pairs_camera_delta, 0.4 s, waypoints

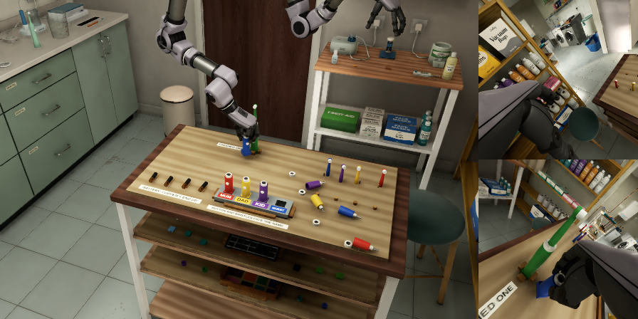R 27 -81 1573, 0 81 58, 99 9 -13, 19, tips 14 29 124, 22 64 125, 5 63 125, -12 41 58, -27 38 53. L 534 -484 1534, 0 82 58, -75 -38 54, 96, tips 15 12 123, 26 -105 124, 5 -106 125, -16 -106 122, -40 -102 103. Base. Camera 953, 0 -82 -58

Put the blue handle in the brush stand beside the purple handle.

R: position x=+40 y=+44 z=-78 rotation rx=+0.1 ry=+10.8 rz=+8.3 grip=-15 thumb thumb_x=+3 thumb_y=+20 thumb_z=-6 index index_x=-1 index_y=-11 index_z=-3 middle middle_x=+0 middle_y=-7 middle_z=-3 ring ring_x=+0 ring_y=+1 ring_z=-1 little little_x=+0 little_y=+1 little_z=-1 | L: position x=+0 y=+0 z=-1 | base forward=+0 left=+0 turn_left=+0.0
